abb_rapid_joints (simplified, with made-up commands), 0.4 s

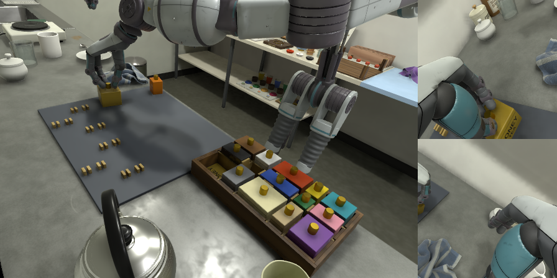R joints 19 68 12 108 66 -79 13, 591 -572 1163, 0 0 -100, 100 0 0, 119, tips 21 -14 152, 30 130 154, 6 130 155. L joints 89 1 -95 70 60 -49 35, 732 -318 980, 1 -1 -100, -71 71 -2, 13, tips 21 -41 153, 33 -76 155, 9 -74 155. Torso joints 554. Base. Camera 1029 478 1339, -57 -59 -56, -76 64 10
T_ROB_R: MoveAbsJ [18.6,68.4,11.7,108.5,65.8,-79.3,13.1], v10, fine, tool0;
T_ROB_R: g_MoveTo 119.0;
T_ROB_R: Set_thumb [21.3,-13.6,151.9];
T_ROB_R: Set_index [29.9,129.6,153.6];
T_ROB_R: Set_middle [5.8,130.3,154.5];
T_ROB_L: MoveAbsJ [88.7,0.6,-94.6,70.2,60.0,-48.6,34.7], v10, fine, tool0;
T_ROB_L: g_MoveTo 12.9;
T_ROB_L: Set_thumb [21.4,-41.3,153.3];
T_ROB_L: Set_index [33.4,-75.7,154.5];
T_ROB_L: Set_middle [9.1,-73.6,154.7];
Set_torso [554.4];
Set_base [0.0,0.0,0.0];

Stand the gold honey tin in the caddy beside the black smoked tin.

T_ROB_R: MoveAbsJ [18.6,68.4,11.7,108.4,65.8,-79.3,13.1], v10, fine, tool0;
T_ROB_R: Set_thumb [21.2,-13.5,151.9];
T_ROB_L: MoveAbsJ [88.7,0.6,-94.6,70.1,60.0,-48.5,34.7], v10, fine, tool0;
T_ROB_L: g_MoveTo 0.0;
T_ROB_L: Set_thumb [22.4,-53.0,151.2];
T_ROB_L: Set_index [32.7,-69.2,153.9];
T_ROB_L: Set_middle [8.3,-65.7,153.1];
Set_base [0.0,-0.1,0.0];
